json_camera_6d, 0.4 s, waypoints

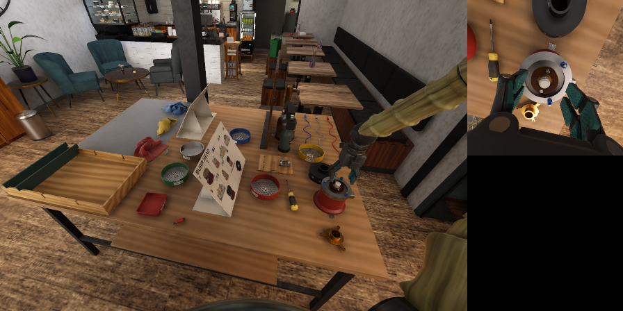R 483 97 870, 0 77 64, 98 14 -16, 72. Base. Head -16 40. Camera 817, 0 -77 -64
{"arm": {"position": [0.483, 0.097, 0.870], "rotation": [0.209, -0.628, 0.749, 0.978, 0.136, -0.158], "gripper": 0.072}, "base": [0.000, 0.000, 0.000], "head": [-0.278, 0.698]}

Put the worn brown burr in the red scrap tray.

{"arm": {"position": [0.482, 0.132, 0.899], "rotation": [0.209, -0.629, 0.749, 0.978, 0.136, -0.159], "gripper": 0.072}, "base": [0.000, 0.000, 0.000], "head": [-0.277, 0.697]}
